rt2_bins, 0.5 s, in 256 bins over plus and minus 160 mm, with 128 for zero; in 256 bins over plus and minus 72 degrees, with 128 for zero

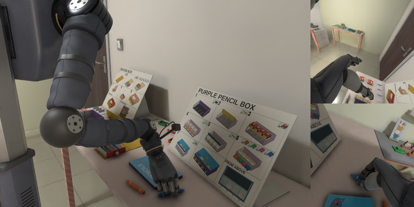R 114 -480 16, 18 -19 -97, -74 -67 0, 1, tips 15 34 125, 16 57 126, 6 43 74, -10 40 66, -22 39 60. L 438 259 398, 74 7 -67, 9 -100 0, 96, tips 15 12 123, 21 -106 124, 4 -106 125, -13 -107 122, -28 -104 102. Base. Camera -479 -678 506, 87 39 -29, 41 -91 0

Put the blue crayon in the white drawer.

0 129 129 141 128 128 129 255 129 134 126 129 124 126 128 128 125 128 128 126 128 129 126 128 128 128 128 128 128 0 128 128 128 128 128 128 128 128 128 128 128 128 128 128 128 128 128 128
